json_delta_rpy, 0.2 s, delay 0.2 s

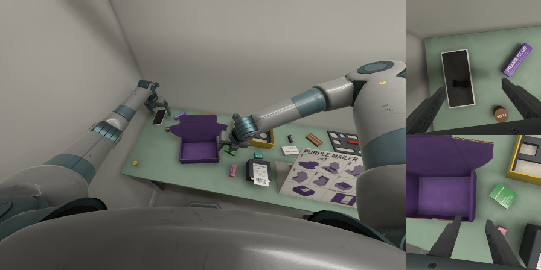R 453 -94 163, 14 17 -98, -3 -98 -17, 50. L 761 332 77, 17 -2 -99, -9 -100 0, 116. Base. Head 3 57. Camera 127 4 807, 54 3 -84, 5 -100 0

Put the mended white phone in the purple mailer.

{}
